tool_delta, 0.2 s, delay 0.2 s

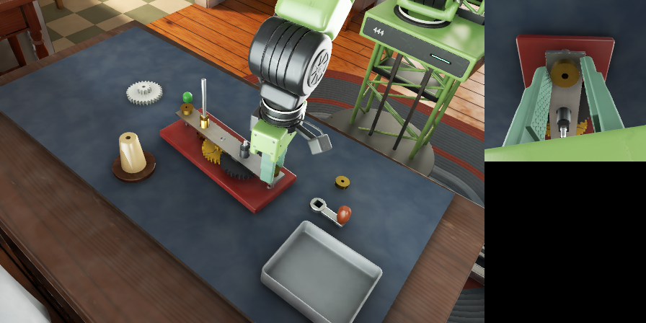R 81 535 480, 0 100 0, -48 0 -88, 33. Camera 606, 4 73 69, 100 -5 0

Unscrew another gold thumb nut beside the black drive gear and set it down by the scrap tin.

R500500500500500576500
